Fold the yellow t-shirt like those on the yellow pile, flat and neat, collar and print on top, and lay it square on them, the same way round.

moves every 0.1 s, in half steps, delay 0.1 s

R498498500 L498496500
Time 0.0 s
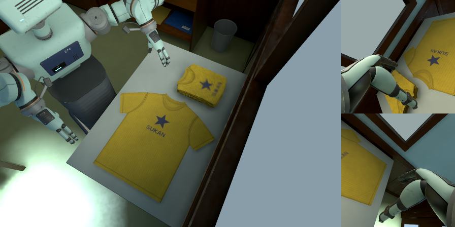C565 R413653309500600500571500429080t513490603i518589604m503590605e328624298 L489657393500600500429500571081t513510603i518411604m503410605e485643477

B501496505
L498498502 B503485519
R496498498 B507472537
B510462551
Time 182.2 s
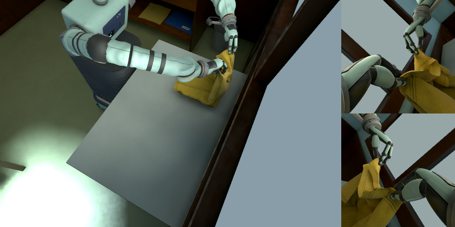C565 R554661378547586517581450529000t512532605i518544606m503545607e445616367 L569661405511581443484558580000t513468606i519456606m503457607e522625509

R480504520 L470504503
R480504518500498500500 L474504505500502500500
R482504516500498500500 L478502504500502500500
R485502512500498500500 L480502504500502500500
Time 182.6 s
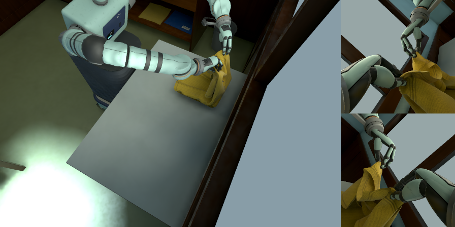C565 R551662382547586518581450531000t512532605i518544606m503545607e442615365 L563662405510581442485558580000t513468606i519456606m503457607e523625512

R487500507500498500500 L484502504500502500500
R491500507 L488500503
R494498505500498500500
hold
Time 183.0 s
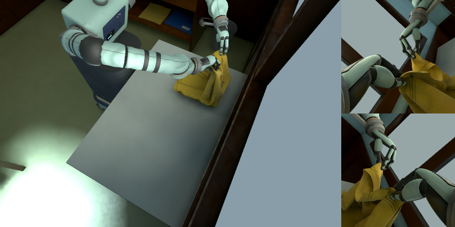C565 R549663383547586518580450532000t512532605i518544606m503545607e440615363 L561663406510581442486558580000t513468606i519456606m503457607e523626514

hold
hold
hold
hold
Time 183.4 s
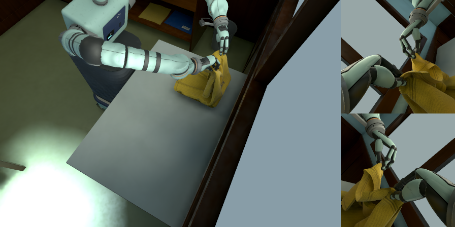C565 R549663384547587518580450532000t512532605i518544606m503545607e440615363 L561663406510581442486558580000t513468606i519456606m503457607e523626514

hold
hold
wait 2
R494500503 L494498503
R488502505 L490500505500502500500
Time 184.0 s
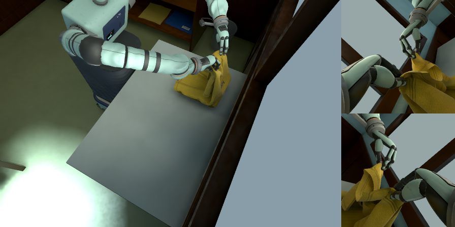C565 R549663384547587518580450532000t512532605i518544606m503545607e440615363 L561663406510581442486558580000t513468606i519456606m503457607e523626514

R485504506500498498500 L485504508
R481506506 L481506510
R477512510502496500500 L479510510498502500500
R473514511502496500500 L475512513498504500500
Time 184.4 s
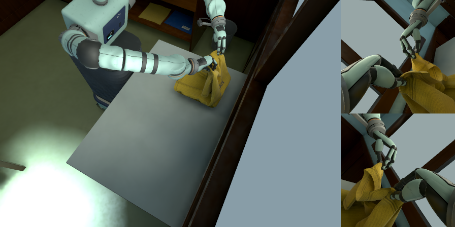C565 R546665385547586519580449533000t512532605i518544606m503545607e438616361 L558665407509581442487559580000t513468606i519456606m503457607e523626516

R473516511502496498500 L475516515498504498500
R471518511502494498500 L473518515498504498500
R471522509500494500500 L474520517498504500500
R471522507500494500500 L476522517498504500500
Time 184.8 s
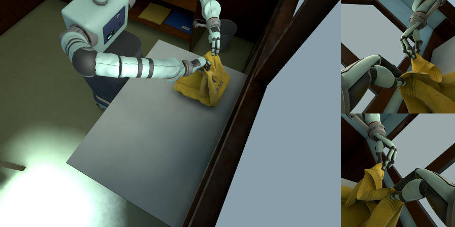C565 R540670387547586521578448535000t512532605i518544606m503545607e434619356 L553669410508580441490560579000t513468606i519456606m503457607e524630522

R470524505502494498500 L478524516498504500500
R472524501502494498500 L480524518500504500500
R472526499500492500500 L482526520500504500500
R472526499500492500500 L482526520498504500500
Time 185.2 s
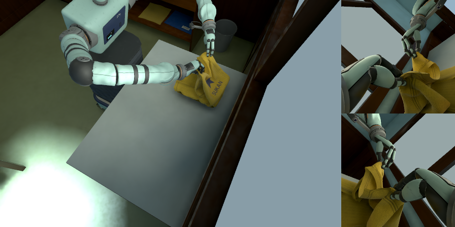C565 R534675388547585524576447538000t512532605i518544606m503545607e430625350 L548675414507580440492561579000t513468606i519456606m503457607e525636527

R472526499502494498500 L484526520498504500500
R474528499502494498500 L486526520498506500500
R475528497502494500500 L486526520
R475528495502494498500 L488528519498504500500
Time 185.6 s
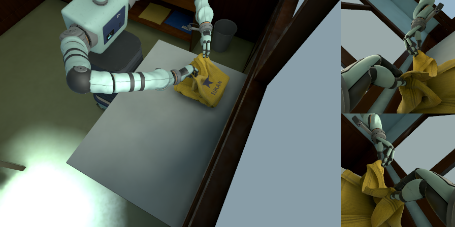C565 R529682388547584526573446542000t512533605i518544606m503545607e426631346 L545682419505579439494562579000t513468606i519456606m503457607e525643532

R475528493502494498500e493524489 L488530519498506500500
R475528495502494498500e493522491 L490530519498504500500
R477528494502494498500e491528489 L492528519496504500500
R479528494502494498500 L492528519
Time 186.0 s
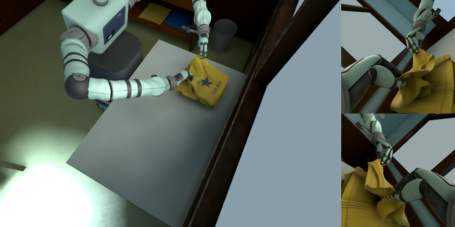C565 R524689386547583529571445544000t512533605i518544606m503545607e423636343 L543689423503578437496563578000t513468606i519456606m503458607e525650536

R479526496502494498500 L492528517498504498500
R481526496502494498500 L491528513498504500500
R486522498 L493522509496504500500
R490518499500496498500 L495516507
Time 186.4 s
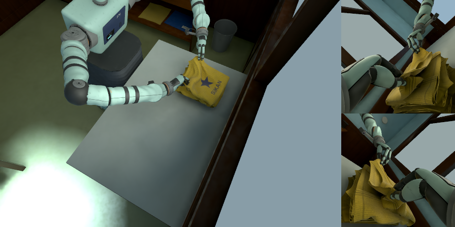C565 R520695385547582532568443546000t512533605i518545606m503545607e421642340 L542695426501576435498565576000t513468606i519456606m503458607e524657540

R492512499 L495512507
R494508501502498500500 L494508505
R496502500
hold
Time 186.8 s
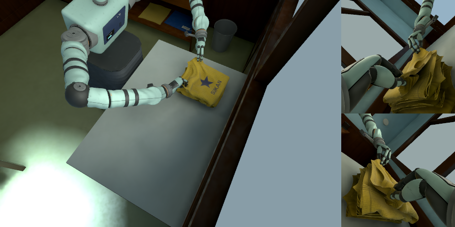C565 R519698385547582534567442547000t512533605i518545606m503545607e420645340 L541698427501576435499565576000t513468605i519456606m503458607e524661541

hold
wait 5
R496498502 L496498502500502500500
R494500503500498498500 L494500505
R490504503 L492504505498502500500
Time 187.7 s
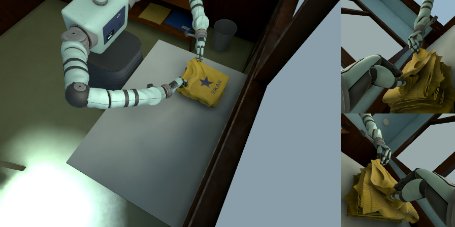C565 R519699385547582534567442547000t512533605i518545606m503545607e420645340 L541698427500576435500565576000t513468605i519456606m503458607e524661541

R490506503500498498500 L490506505
R490506505500498498500 L491508507500502500500
R490508505500498498500 L493506507
R490508503502498496500 L492508505498502500500
